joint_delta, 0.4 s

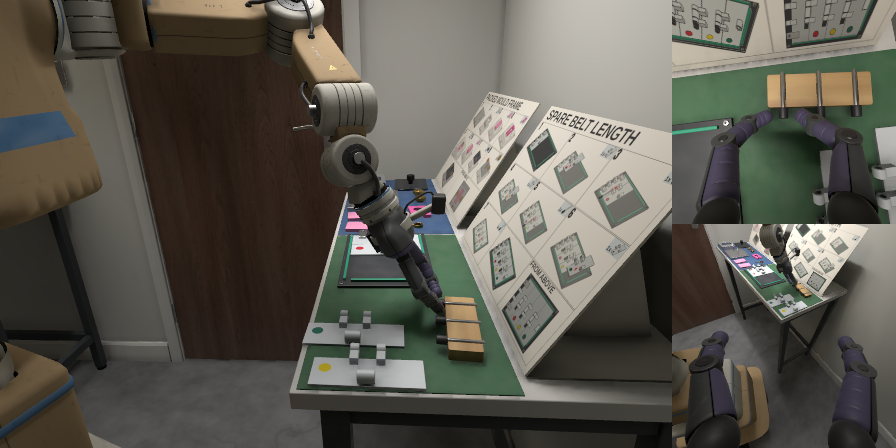R joints 33 59 -31 145 -50 -6 168, 313 -100 242, 27 85 -46, 96 -29 4, 126, tips 0 -74 146, 0 74 147. L joints 90 45 -125 93 -38 -29 -124, 513 380 27, 50 12 -86, 23 -97 0, 26, tips 0 21 145, 0 -21 146. Torso joints 570. Camera 623 -168 347, -41 84 -34, 91 42 -6

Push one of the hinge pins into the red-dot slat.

L470509535495498484477499t500500500i500500500
